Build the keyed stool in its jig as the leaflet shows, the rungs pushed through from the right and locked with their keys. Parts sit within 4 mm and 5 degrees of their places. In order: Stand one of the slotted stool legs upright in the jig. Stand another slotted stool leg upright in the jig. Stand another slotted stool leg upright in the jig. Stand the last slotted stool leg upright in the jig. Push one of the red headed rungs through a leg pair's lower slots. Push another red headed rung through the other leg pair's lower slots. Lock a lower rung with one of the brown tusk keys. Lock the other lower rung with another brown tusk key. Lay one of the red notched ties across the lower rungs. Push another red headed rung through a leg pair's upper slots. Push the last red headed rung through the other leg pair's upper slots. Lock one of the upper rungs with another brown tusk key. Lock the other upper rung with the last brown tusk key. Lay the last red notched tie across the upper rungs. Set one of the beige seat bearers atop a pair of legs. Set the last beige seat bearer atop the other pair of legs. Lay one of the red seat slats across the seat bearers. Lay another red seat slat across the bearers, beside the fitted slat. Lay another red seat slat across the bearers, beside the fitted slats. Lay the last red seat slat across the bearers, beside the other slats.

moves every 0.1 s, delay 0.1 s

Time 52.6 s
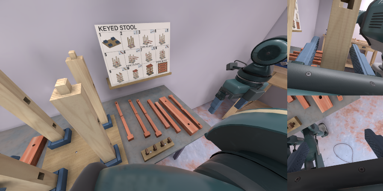C541 R580572314499600499598501522110e619503253 L415575263584464541544502410061e374544185 E475541

R499534524495494519460 L471501484498499509500
R497538529494493521460 L475501482497499517500
R495540533493493520460 L482500480496499525500
R494538535494493517461 L489499478495500530500
R492535538495493512500 L492499476494501533500
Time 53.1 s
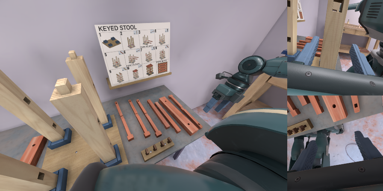C541 R578591328467593485588536530065e625519273 L403575254590491543544510411061e381542169 E475541

R490531540495494506500 L491499474494502534500
R488528543495494498500 L490499473494504534500
R488523545496494491500 L489499474494505533500
R488518548496495484500 L488499474494506532500
R488512549496495478500e460548557 L487499474495507532500
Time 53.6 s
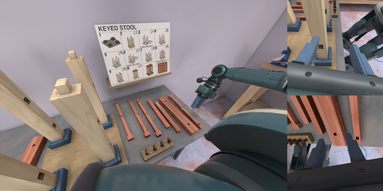C541 R572606350468591472584541536040e617544300 L398575240579548537530522407061e393540155 E475541

R488506550497495474500 L486499475494508533500
R488501549498496472500 L486498477494509532500
R490502540499498476500 L486498478493510532500
R493504528501499482500 L486497480492511531500
R498504515502500490500 L486496481492511531500
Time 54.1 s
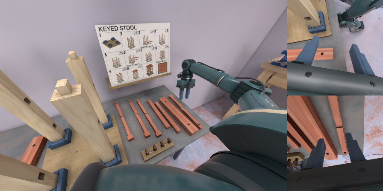C541 R566610373509594467591506541040e591557323 L391574228542589519503520402061e398538149 E475541

L488496484491511530500
L491497488492509525500
L494497493493507519500e500492500
L496498496496504510500e501491500
hold
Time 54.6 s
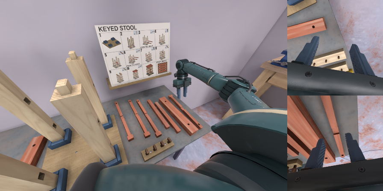C541 R565610375514594468591500541040e589557324 L386572221501600501482502402061e399535149 E475541

hold
hold
hold
hold
L501501501
hold
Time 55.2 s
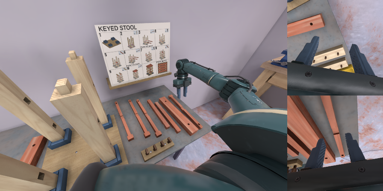C541 R565610375514594468591500541040e589557324 L386572221501600501482501402061e399534149 E475541

L500501500
hold
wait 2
R500512500
R499523500
R499531499
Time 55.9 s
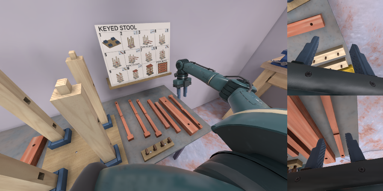C541 R565613375514594468591500541040e589559324 L386572221501600501482501402061e399534149 E475541

R499532500500500499500
R500532500
R500528500
R501521500
R500515500
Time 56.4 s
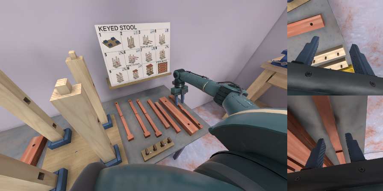C541 R565629375515594468591500541040e585564324 L386572221501600501482501402061e399534149 E475541

R500508500
hold
hold
R500500500500500500460
hold
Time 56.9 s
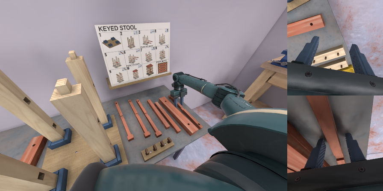C541 R565632375515594468591499541040e585565324 L386572221501600501482501402061e399534149 E475541

hold
hold
hold
hold
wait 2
R500492500
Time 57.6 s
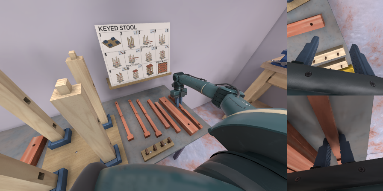C541 R565632375515594468591500541018e585565324 L386572221501600501482501402061e399534149 E475541

R500485500
R500480500e506489500
R500482500
R500489500
hold
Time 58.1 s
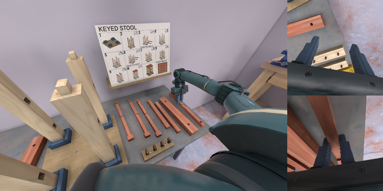C541 R565624375515594468591499541018e587562324 L386572221501600501482501402061e399534149 E475541

hold
R500499500
R500495500e500495500 L500496500e499496501
R500488500e500488500 L500489500e499489501
R500480500e500481500 L500481500e499482501
R500474500e501477500 L500474500e498478501
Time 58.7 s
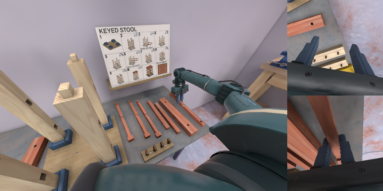C541 R565624375515594468591500541018e587561324 L386572221501600501482501402061e399535149 E475541

R500473500e501476500 L500473500e498478502
R500476500e500478500 L500477500e499478501
R500479500e499479500 L500479500e500478500
R500478500e500478500 L500478500e500477500
R500479500e500479500 L500479499e500479500
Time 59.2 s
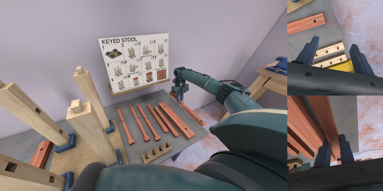C541 R565623375515594468591500541018e587561324 L386571221501600501481501402061e398535149 E475541

R500480500e500480500 L500480500e500480500
R499483500e499481500 L500483500e500480500
R499489500e498484500 L500489500e501482499
hold
hold
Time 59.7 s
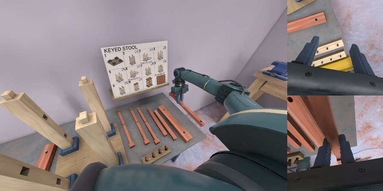C541 R565625375515594468591500541018e587562324 L386573221501600501482501402061e399535149 E475541

hold
hold
hold
R495496497501506500500
R487494494502513501500
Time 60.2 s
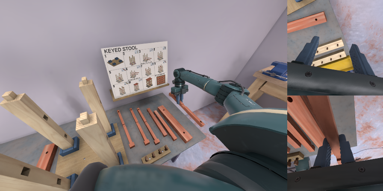C541 R564624374514594468592499539018e587562324 L386573221501600501482501402061e399535149 E475541

R477494488502520501500
R469495484501524502500
R464496483500526502500
R463497484500526503500
R462499485500525502500
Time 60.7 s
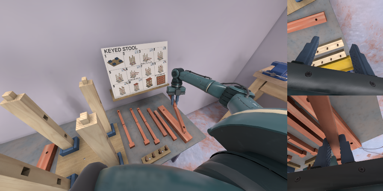C541 R548622367498595468600502498018e591563321 L386573221501600501482501402061e399535149 E475541

R462500487499525502500
R461501489499526501500
R460502490499526501500
R460503492499526500500
R458504494499526500500e490506504
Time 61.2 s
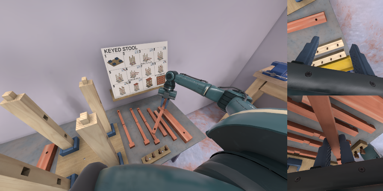C541 R528623361482594472588503453018e589568321 L386573221501600501482501402061e399535149 E475541

R456504497499526499500
R455503498499525499500
R452502499499525499500
R451501499499525500500
R458500498499521501500
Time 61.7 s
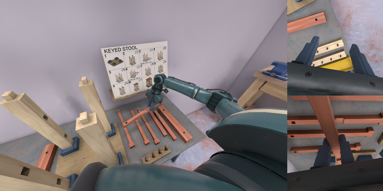C541 R504624359473594481558500419018e579572324 L386573221501600501482501402061e399535149 E475541

R467500496499516501500
R482500497499509501500
hold
R500499500500501500500
hold
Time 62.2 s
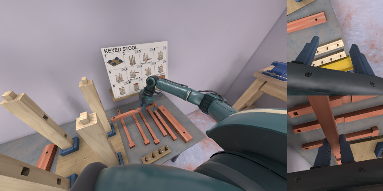C541 R495624358470594484545499411018e574574324 L386573221501600501482501402061e399535149 E475541

hold
R497499498
R493499496500500501500
R490499495
R489500495
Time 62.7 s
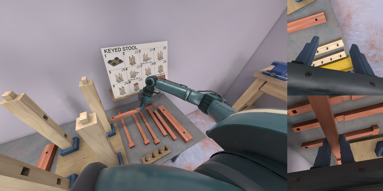C541 R493624357469594484545500411018e573575325 L386573221501600501482501402061e399535149 E475541

R486500493
R481500491
R475500488
R471500487
R469500485
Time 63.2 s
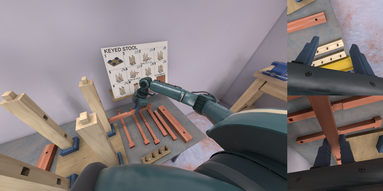C541 R482624351469594484545500411018e566577326 L386573221501600501482501402061e399535149 E475541

R470500485
R469500485e478501503
R469500486
R471500487
R475500488
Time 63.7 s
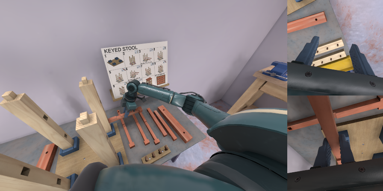C541 R467624344469594484545500411018e554578326 L386573221501600501482501402061e399535149 E475541

R485500493
R495500497
hold
hold
R500499500500500500530
hold
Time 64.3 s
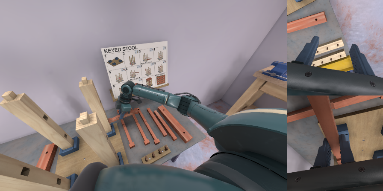C541 R463624342469594484545500411018e551579326 L386573221501600501482501402061e399535149 E475541

hold
hold
hold
hold
R502501501
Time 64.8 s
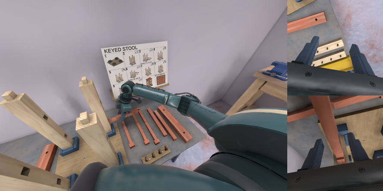C541 R463624342469594484545500411048e551579326 L386573221501600501482501402061e399535149 E475541

R512501506499500503500
R525501512497500507500
R538502518495500511500
R544502521494500513500
R547502522494500514500
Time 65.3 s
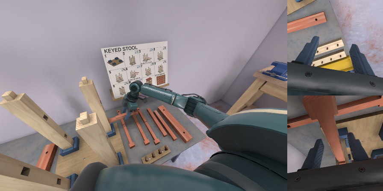C541 R474625347459589480545500411048e566580324 L386573221501600501482501402061e399535149 E475541

R546501522494500514500
R540502519494500512500
R530501514496500509500
R516500507498500504500
R506500503499500501500
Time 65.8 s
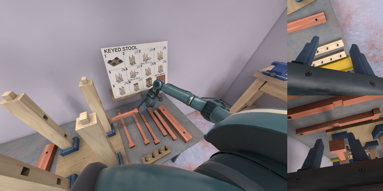C541 R494625357442576472545501410048e579581319 L386573221501600501482501402061e399535149 E475541

hold
hold
R499500499500500500500
R499500499500500500466e502497501
R500500500
